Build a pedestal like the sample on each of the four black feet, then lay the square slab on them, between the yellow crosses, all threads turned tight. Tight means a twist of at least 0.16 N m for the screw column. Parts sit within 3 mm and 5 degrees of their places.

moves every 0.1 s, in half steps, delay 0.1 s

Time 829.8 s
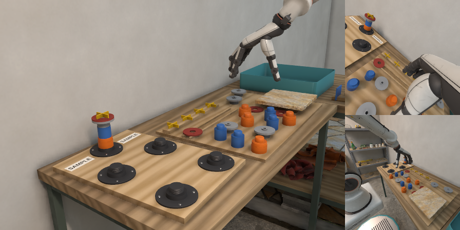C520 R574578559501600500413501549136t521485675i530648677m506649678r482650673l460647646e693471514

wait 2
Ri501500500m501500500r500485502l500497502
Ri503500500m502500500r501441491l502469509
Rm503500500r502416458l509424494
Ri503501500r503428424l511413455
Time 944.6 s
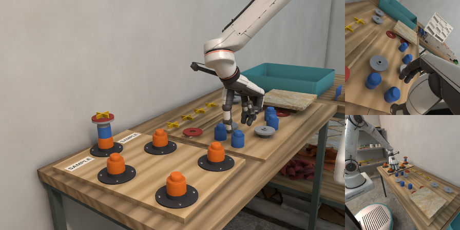C520 R554612527500600500574501567074t521519676i534614678m509614678r486557594l469556584e609481478

Rl501499501
R503506501t500503500i500497500m500497500
R504538503500498500500t500505500i500495500m500495500
R504568503t500505500i500495500m500495500
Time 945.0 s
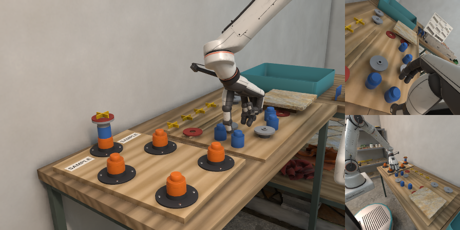C520 R554615527500600500574500568069t521521676i533612678m509611678r486557594l470555584e607482479

R504568503t500504500i500495500m500495500
R501546502t500504500i500495500m500495500
R502520499i500494500m500495500
R502504499500498500500t500504500i500494500m500495500
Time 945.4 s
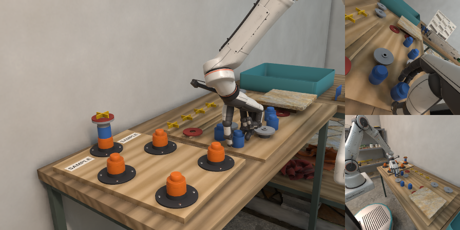C520 R554626528500600500574500568058t521526676i533605678m509605678r486557594l470555584e601486481

Rt500504500i500494500m500495500
Rt500504500i500494500m500495500
Rt500504500i500494500m500495500
Rt500504500i500494500m500495500
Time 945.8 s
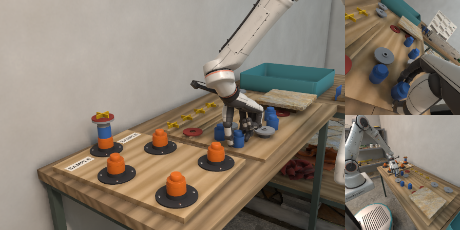C520 R554626527500600500573500568047t521530676i533597678m509599678r486557594l470555584e601486481

Rt500504500i500494500m500495500
Rt500504500i500494500m500495500
Rt500499500i500499500m500495500
Rt500502500i500498500m500499500
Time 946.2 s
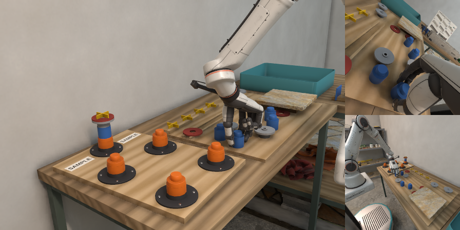C520 R554626528500600500573500568040t521531677i534593679m509594678r486557594l470555584e601486481

Rt500507499i500496499m500499499r500501498l500500499
Rt501512498i499494498m500498498r500500496l500500496
R503496501t501513498i499493498m500495498r500500496l501501496
R503474501r500500496l501501496
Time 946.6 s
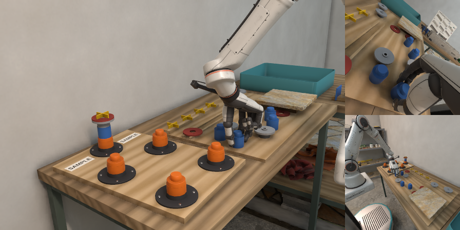C520 R554626528500600500573500568039t521533677i534592678m509594678r486557591l470556581e601486481

R499450498t501513498m500494499r500500496l501501496
R488434493500496500500i499492498r500500496
R472428485500490500500r500501496l500501497
R446434473500482500500r500501496l500501497
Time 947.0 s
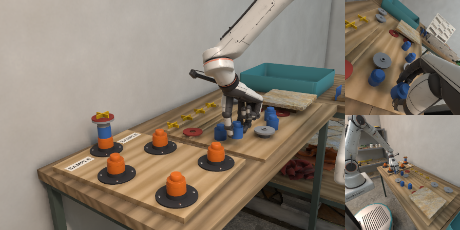C520 R551613526500600500571500571038t521533677i534592678m509593678r486557586l470557577e607482478

R423448462500476500500
R409466456500474500500r499501496l500501497
R406478455500474500500
R404486454500472500500
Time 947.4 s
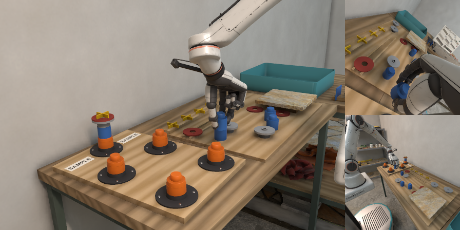C520 R533605517501600500557499582038t521533677i534592678m509593678r486558581l469558574e603484474

R404490454500472500500t502512498r500502498l500501499
R405490453499474503500
R405490453499474503500
R406490455499472503500r499502499
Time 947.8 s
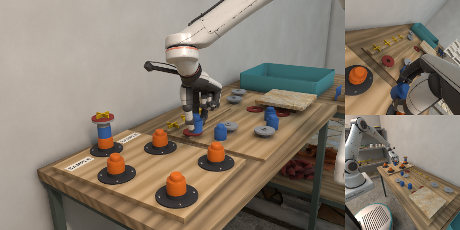C520 R511603507501600501539499592038t522533677i534592678m509593678r486560580l469559573e594490469

R404490454499472503500
R406490455499474503500
R404490454499472503500
R405490456499472503500
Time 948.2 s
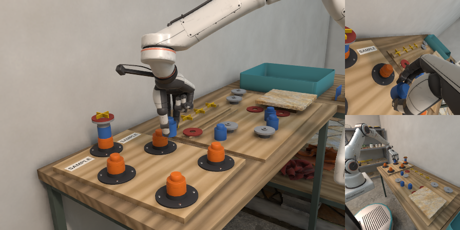C520 R490601497502600501520499598038t522533677i534592678m509593678r485561579l469559573e584499465

R404490454500472504500
R406492455498474505500
R406496455497474504500
R411506459499474503500
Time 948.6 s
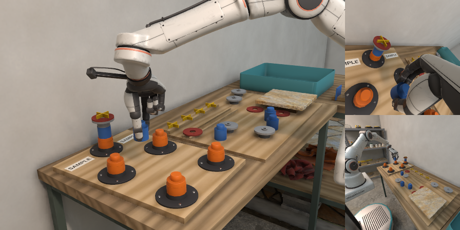C520 R469599487502600500500500600038t522533677i534592678m509593678r485561579l469559573e574513461

R420518464500476504500
R442528473500484504500
R466532486
R487522495
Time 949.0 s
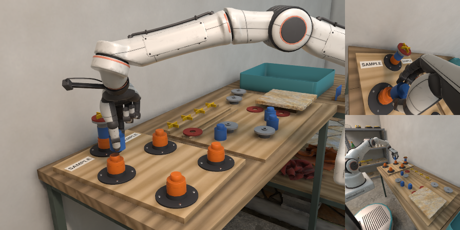C520 R455605481502600501488499599038t522533677i534592678m509593678r485561579l469559573e566529458

R497508499
hold
hold
hold
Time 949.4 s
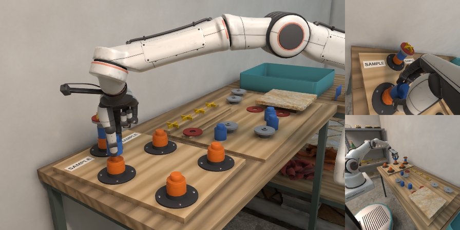C520 R455606481501600501488499599038t522533677i534592678m509593678r485561579l469559573e566529458

R500500504
R498502505
R500506504
R503508501
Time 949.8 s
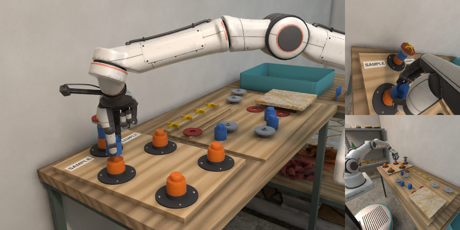C520 R454607482501600501488499599038t522533677i534592678m509593678r485561579l469559573e565531458

R503506501
R503506501
R503506501
R503506501
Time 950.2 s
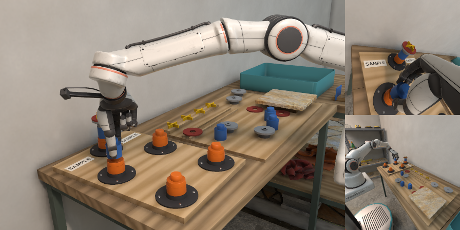C520 R454609482500600501488499599038t522533677i534592678m509593678r485561579l469559573e565531458

R503506501
R503506501
R503506501
R503506501
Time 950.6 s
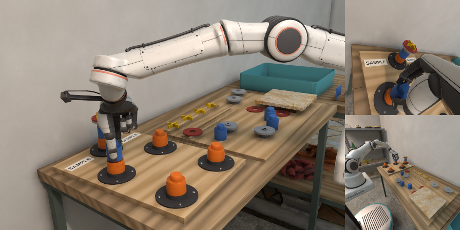C520 R454611482500600501488499599038t522533677i534592678m509593678r485561579l469559573e565532458

hold
R504500500
hold
R503498501
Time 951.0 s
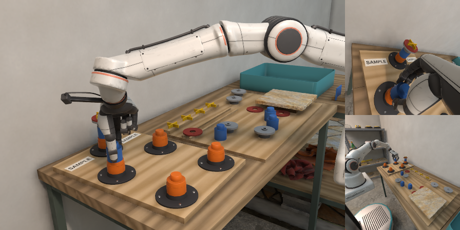C520 R454612482500600501488499599038t522533677i534592678m509593678r485561579l469559573e565532458

hold
Rt500510498i499495499m500496498
Rt500503500i500498500m500499500
Rt500499500i500501500m500501500
Ri500501500m500501500
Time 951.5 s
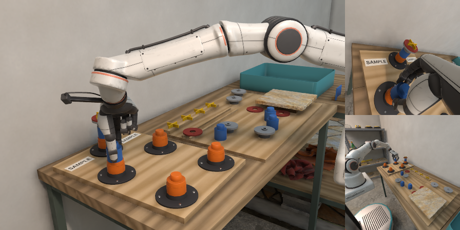C520 R454612482500600501488500599040t521532677i534593679m509594678r485561579l469559573e565532458

R503490501t500498500i500502500m500502500
R503458501498500501500t500498500i500502500m500503500
R506426504t500495500i500507500m500507500r500499502l500499502
R524426517498496501500t500491500i500513500m500512500l500500504
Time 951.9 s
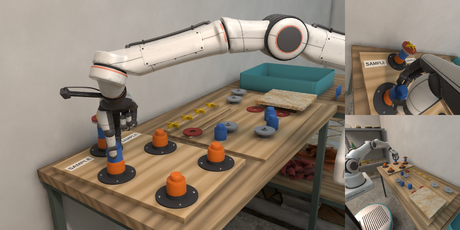C520 R454604482500600500488500599046t521529677i534596679m509598678r485561580l469559573e566528459

R545448532500494500500t500487500i499517500m500516500r500497508l501497507
R559466542500492500500i499514499r500498505l502496506
R568480547500490500500t500496499m500507499r501496506l501498506
R573490553500490500500r501498505l501499504
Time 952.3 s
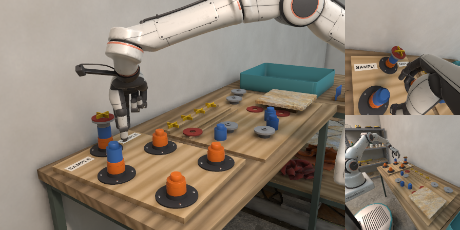C520 R465596490499600500482500598075t521517677i533614678m509613678r486557587l469555580e578507463

R582496558500488500500m500501500
R589500563502486499500t500501500r500500503l501500502
R593502566502486499500i500499500r499501502l500500502
R593504566499486498500r499501502
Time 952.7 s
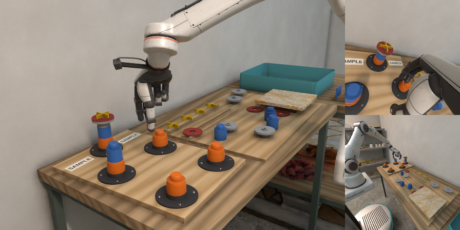C520 R483596503499600500472500596074t521519676i533615678m509614678r486556592l470555584e593490469

R595504567499486498500r500501502
R594502568502486499500l501500500
R591502567502486499500
R591502567502486499500
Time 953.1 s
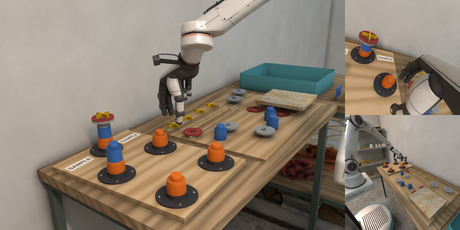C520 R504597518499600499460500592074t521519676i533614678m509614678r486557593l470555585e610480474

R590502565502486499500
R591502567502486499500
R594502568500486500500
R590502565500488500500
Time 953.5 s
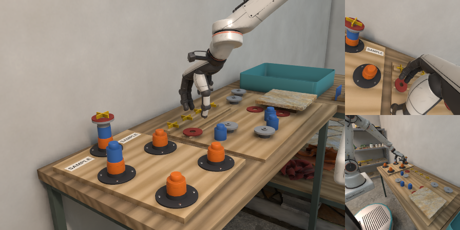C520 R523598532499600499450500586074t521519676i533614678m509614678r486557593l470555585e624475476

R591504567502488499500
R590504565502486499500
R587502564502486499500
R582500562502488499500
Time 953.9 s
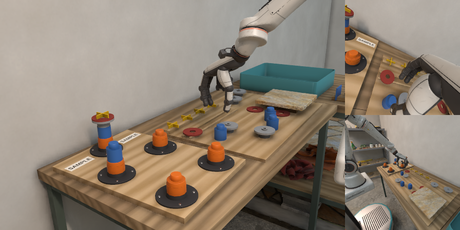C520 R543599546499600500441500580074t521519676i533614678m509614678r486557593l470555585e635472476

R566500548501490497500
R548500534501492497500
R538500528502494499500
R538500528502496499500
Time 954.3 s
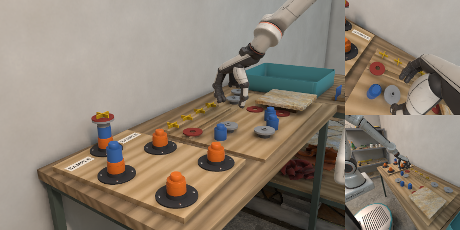C520 R554600554499600500435500576074t521519676i533614678m509614678r486557593l470555585e639472477

R541500529499494498500
R538500528499494498500
R539500530502494499500
R538502528502494499500
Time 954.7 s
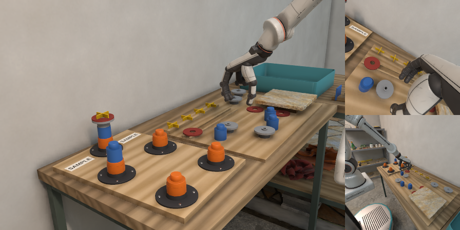C520 R562600561500600500432500574074t521519676i533614678m509614678r486557593l470555585e640472477

R539502525500494500500
R539502525500494500500
R547504532502492499500
R555504540502490499500
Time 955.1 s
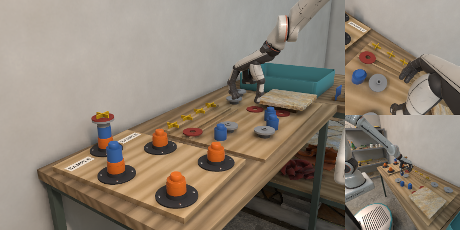C520 R571601567500600500429500570074t521519676i533614678m509614678r486557593l470555585e641472479

R560504544500490500500
R570506552500488500500
R583512559501486497500
R583524559501486497500
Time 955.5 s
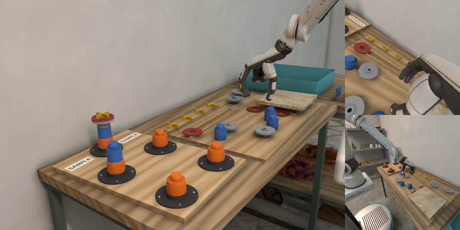C520 R586602578499600500422500563074t521519676i533614678m509614678r486557593l470555585e642473486

R576536554502486499500
R554544538
R530544521501498497500
R512528505
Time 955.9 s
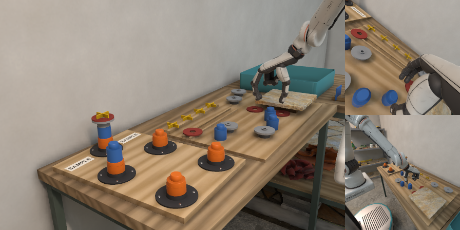C520 R598610586499600499418499558074t521519676i533614678m509614678r486557593l470555585e643476496

hold
hold
R499498498500500500500
hold
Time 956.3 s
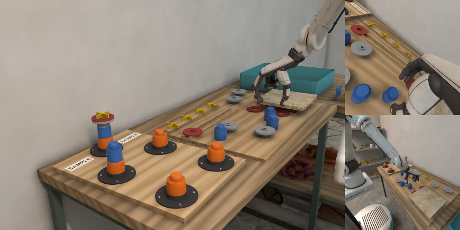C520 R599612587500600500418500558074t521519676i533614678m509614678r486557593l470555585e643477499

hold
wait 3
R498498496
hold
hold
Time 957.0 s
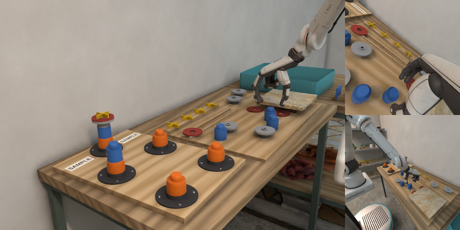C520 R599612587500600499418500558074t521519676i533614678m509614678r486557593l470555585e643477499

hold
R501538493t500505500i500495500m500495499
R500572487502498499500m500495499
R501572488t500505500i500495500m500495500
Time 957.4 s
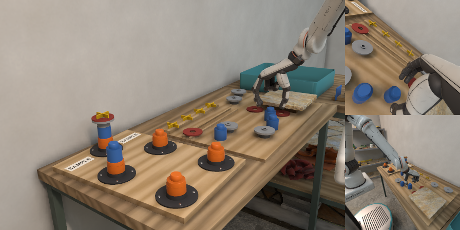C520 R599621585500600500418500557067t521522676i533610678m509611677r486557593l470555585e642479504

R500544496t500504500i500496500m500496500
R501520497t500503500i500496500m500496500
R501506497t500503500i500496500m500495500
Rt500503500i500496500m500496500
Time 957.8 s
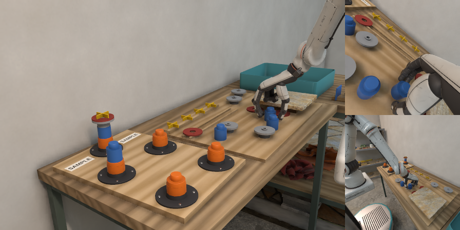C520 R599627585500600500418500557058t522526676i533605678m509606677r486557593l470555585e641481508

Rt500504500i500496500m500496500
Rt500504500i500496500m500496500
Rt500504500i500496500m500496500
Rt500504500i500496500m500496500
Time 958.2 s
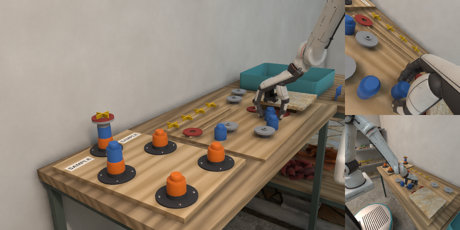C520 R599627585500600500418500557048t522530676i533600678m509600678r486557593l470555585e641481508

Rt500504500i500496500m500496500
Rt500504500i500496500m500496500
Rt499504500i500496500m500496500
Rt499499500i500496500m500501500
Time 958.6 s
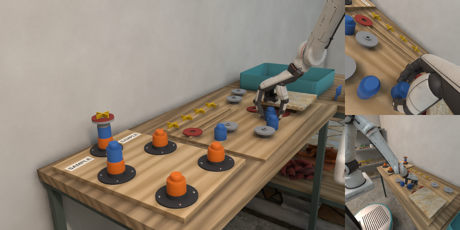C520 R599627585500600500418500557041t522534677i533596678m509596678r486557593l470555585e641481508

Rt500503500i500499500m500499500
R500494500t501508498i500498499m500497499r499501497l500501497
R500474500t502513498i500497499m500495499r500500496l501500496
R498450496t501511498r500500496l501501496
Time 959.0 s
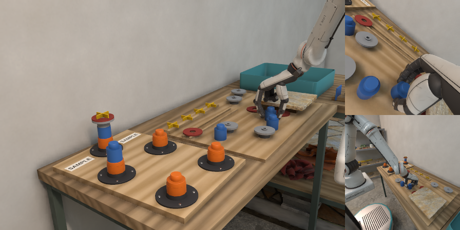C520 R598625585500600500418500557039t522535676i534596678m509596678r486557591l470556582e641480506

R493432486t501510498i499494499m499494498r500500496l501501496
R481426471r500500496l501501496
R464434449t501510498r500501496
R449448429r500501496l500501497
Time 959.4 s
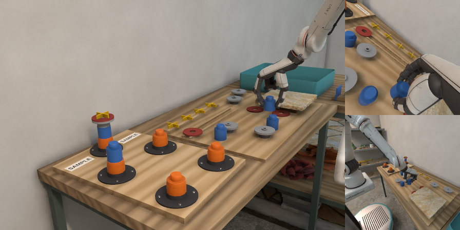C520 R594610579500600501418500557038t522536676i534596678m508594677r486557586l470557578e643474491

R443468417498500501500i499493498r499501496l500500497
R439480412m501497499r499501496l500501497
R439488412r499501497l500501497
R437492413
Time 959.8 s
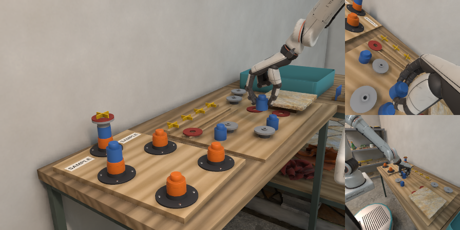C520 R581605561500600501418500558038t522536676i534596678m509594677r486558581l469558574e644471476

R437494413r500502498l500501498
R440494416
R447494424
R454494434
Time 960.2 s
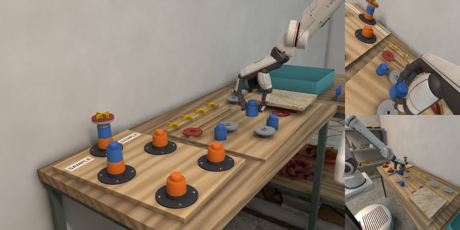C520 R568604543501600501418500557038t522536676i534596678m509594677r486560580l469559572e648471469

R457494441
R465494452
R473492464
R478492469
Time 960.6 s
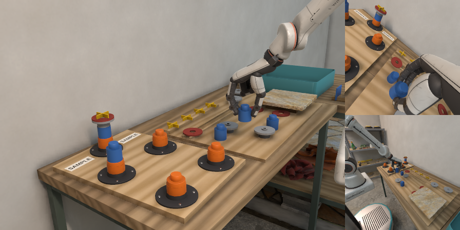C520 R561603532501600501418500557038t522536676i534596678m509594677r486560580l469559572e649471467

R477494467
R477496467
R477496467498500501500
R475496463
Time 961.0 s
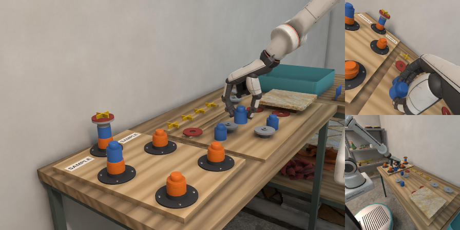C520 R556603526500600500418500557038t522536676i534596678m509594677r486560580l469559572e650471466

R473496460
R474496461
R475498463
R469498455i498492498m500498500r499501499
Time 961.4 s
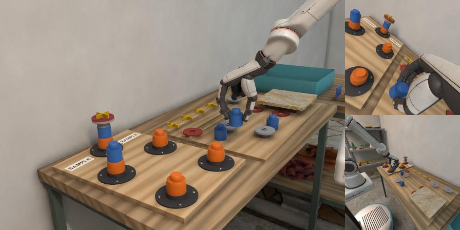C520 R550602518500600501418500557038t522536676i534596678m509594677r486560580l469559572e650471466

R458498438
R450498426498500501500
R444496418
R440494416
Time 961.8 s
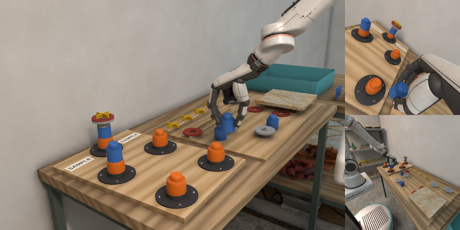C520 R541601505500600501418500558038t522536676i533596678m509594677r485561579l469559572e648471467

R439496412
R439496412
R440494414
R440494414
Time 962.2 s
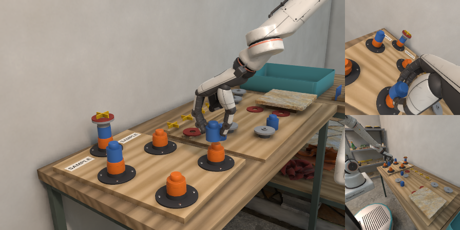C520 R525600484500600501418499558038t522536676i533596678m509594677r485561579l469559572e636471467

R440494414
R442494415
R440496414
R440502416
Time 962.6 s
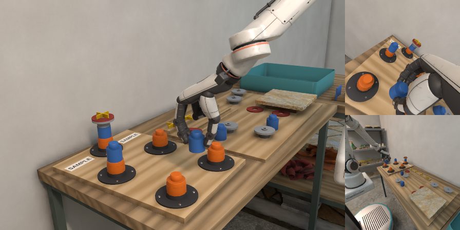C520 R511599464500600501418499558038t522536676i533596678m509594677r485561579l469559572e624474463

R445512420
R452520430
R467530452
R484532477
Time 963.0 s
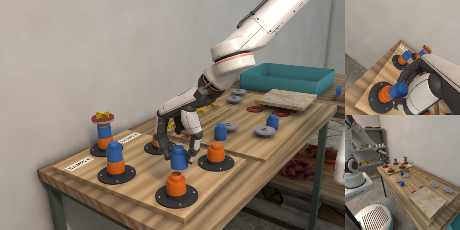C520 R500604449500600501418500558038t522536676i533596678m509594677r485561579l469559572e612479456

R494520492
R500502500
R504498503498500501500
hold
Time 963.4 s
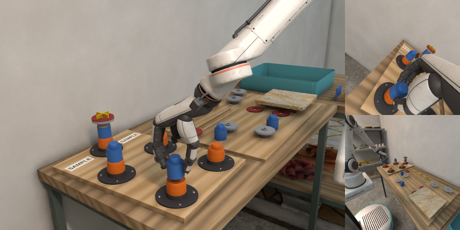C520 R499607448500600500418500558038t522536676i533596678m509594677r485561579l469559572e610481455

hold
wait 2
R504498503
R504498504
hold
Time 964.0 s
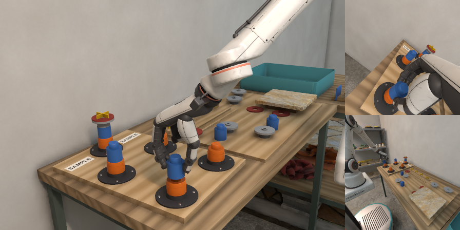C520 R500607448500600500418500558038t522536676i533596678m509594678r485561579l469559572e610480456

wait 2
R502498504
R499498507
R498500510
R498502510
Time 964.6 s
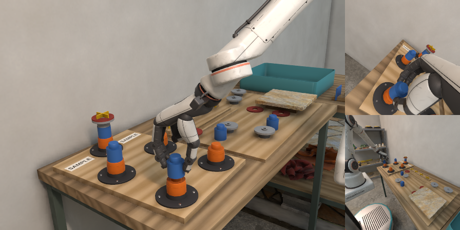C520 R499607449500600500418500558038t522536676i533596678m509594678r485561579l469559572e610481456

R501504506
R502504504
R503498501
R501496502
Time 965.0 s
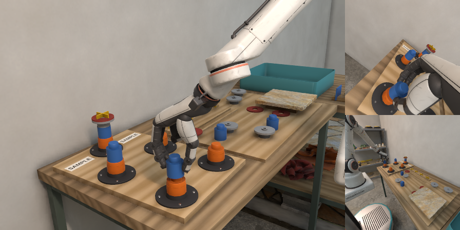C520 R499608450500600500418500557038t522536676i533596678m509594678r485561579l469559572e609481456

hold
hold
hold
hold
R502496504
